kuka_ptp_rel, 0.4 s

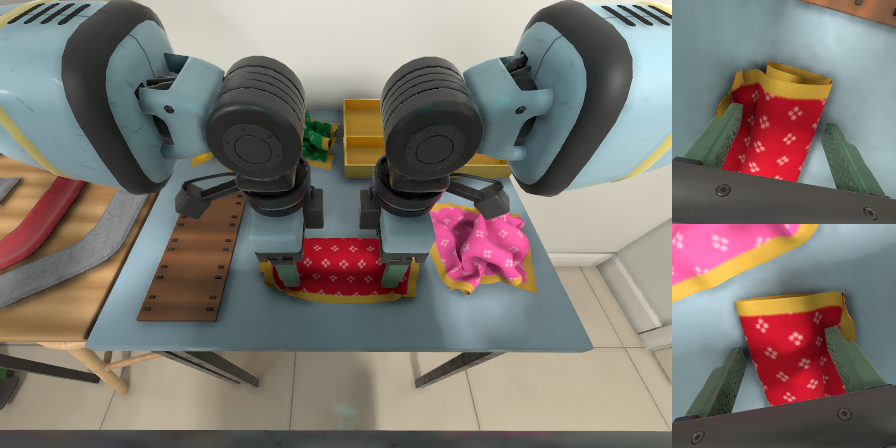R joints 140 27 -100 117 98 -81 -1, 440 -70 22, -1 0 -100, -100 0 1, 72. L joints 140 25 -99 115 98 -81 0, 441 59 23, 0 0 -100, 100 0 0, 72. Torso joints 216. Base. Head 0 54. Camera 245 0 363, 58 0 -81, 0 -100 0

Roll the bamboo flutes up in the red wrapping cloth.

R: PTP_REL {A1 0.47, A2 -0.32, A3 -1.21, A4 0.09, A5 -0.09, A6 1.14, A7 0.18}
L: PTP_REL {A1 -0.35, A2 -0.03, A3 -0.27, A4 0.03, A5 -0.50, A6 0.25, A7 0.08}
